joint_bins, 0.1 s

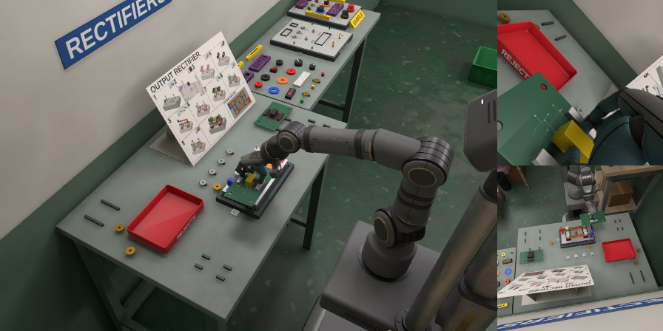R joints 43 -12 44 117 16 35 -9, 463 58 148, -1 3 -100, 100 5 0, 7, tips 15 25 90, 15 51 91, 5 38 53. Torso joints 420. Base. Camera 65 777 1032, 35 -62 -71, -87 -49 0

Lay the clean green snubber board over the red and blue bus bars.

126 126 113 134 136 128 109 0 128 128 128 128 128 128 128 128 128 128 128 128 128
